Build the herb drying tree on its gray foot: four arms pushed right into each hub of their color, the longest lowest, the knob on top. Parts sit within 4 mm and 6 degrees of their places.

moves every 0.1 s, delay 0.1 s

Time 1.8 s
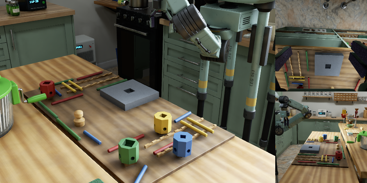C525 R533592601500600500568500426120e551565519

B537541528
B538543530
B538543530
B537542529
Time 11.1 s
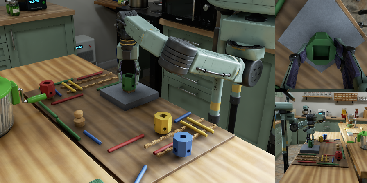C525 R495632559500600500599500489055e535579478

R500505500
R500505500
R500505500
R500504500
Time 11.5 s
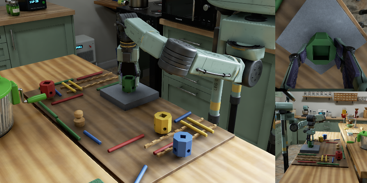C525 R495634559500600500599500489055e534580477

hold
hold
R500501500500500500511
hold
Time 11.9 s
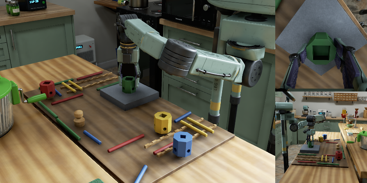C525 R495635559500600500599500489055e534580477

hold
hold
hold
hold
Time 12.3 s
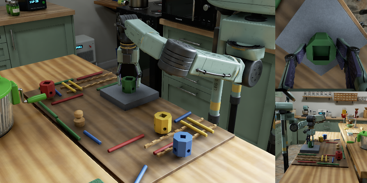C525 R495635559500600500599500489066e534580477

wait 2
R500490500
R499479500
R497470503500502500500
R493468508500505500485
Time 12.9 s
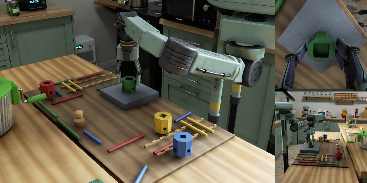C525 R495631559500600500599500489066e535579478

R482477519500513500500
R471489529500520500465
R464503536499527500500
R461511539500531501476
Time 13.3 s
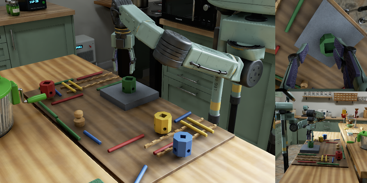C525 R488621566500600500596500472054e530576487

R463522537500532501500
R467530533500530501500
R477534522500523501500
R487533513500515501500
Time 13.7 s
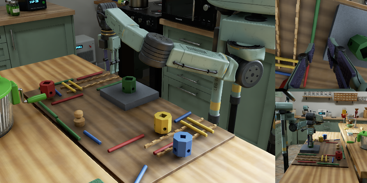C525 R472630582501600500572499431030e518586507

R495526505500508501500
R498517501
hold
R500503500
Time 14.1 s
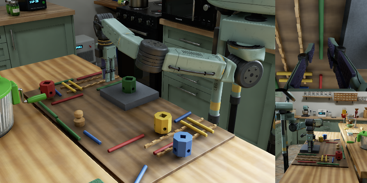C525 R470640584500600499565499424030e516590508

hold
hold
R500507500
R500513500
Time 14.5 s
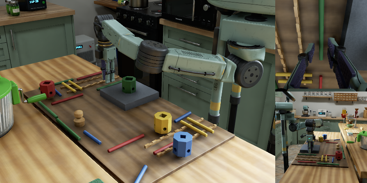C525 R470640584500600500565500424030e517590508

R500517500
R500515500500500500492
R500511499
R500506499
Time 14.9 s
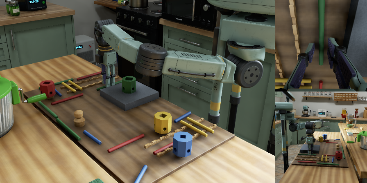C525 R470647584500600500565500424029e516593507

R500502500
hold
R500500500501500500485
hold
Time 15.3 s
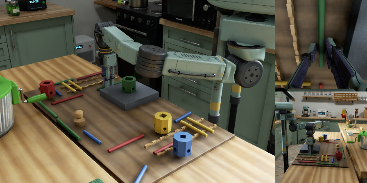C525 R470648584500600500565500424022e516593507

R500500500500500500500
hold
hold
hold
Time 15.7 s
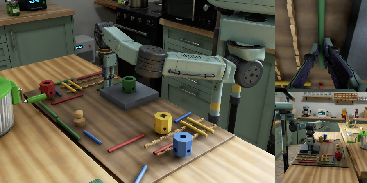C525 R470648584500600500565500424011e516594507

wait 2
R500490500
R502481501
R511476505
R522477510
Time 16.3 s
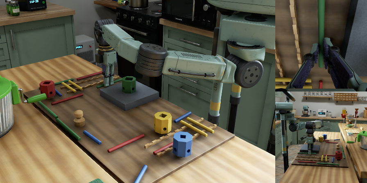C525 R470644584500600500565500424011e516592507

R537482516
R548489519500501499500
R552494514
R553496503500501499500
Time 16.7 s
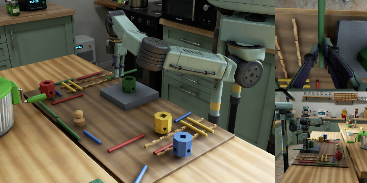C525 R487636591499600500564500423011e518586506

R550497486
R544497471500501499500
R537499465
R528501467
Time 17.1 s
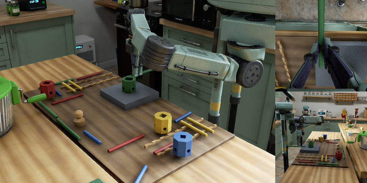C525 R507635584499600500563501423011e523584493

R519505475
R512506484
R505505493
R501503498
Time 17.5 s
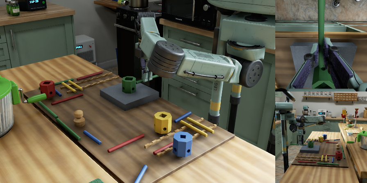C525 R514637575500600500563500423011e527585485

hold
hold
hold
R499500499
R498500497
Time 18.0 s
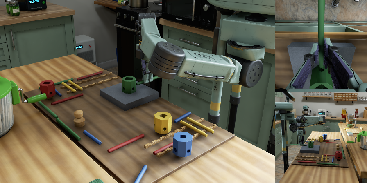C525 R514637574500600500563500423011e527585485

R497500496
R496500496
R496500497
R496500497500501500500
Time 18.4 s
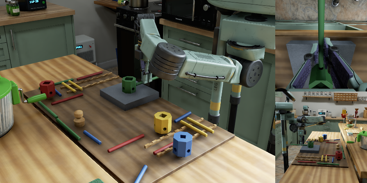C525 R513637573500600500563500423011e528585484

R496500497
R496500496
R496500496
R496500497
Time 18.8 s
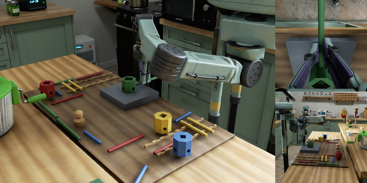C525 R511637571500600500563500422011e528586483

R496500497
R496500497
R496500496
R496500496
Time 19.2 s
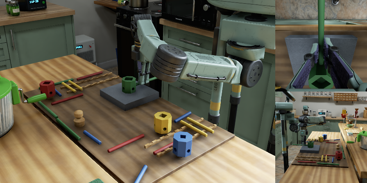C525 R509637570500600500562500422011e528586482

R496500497
R496500497
R497500497
R498500498
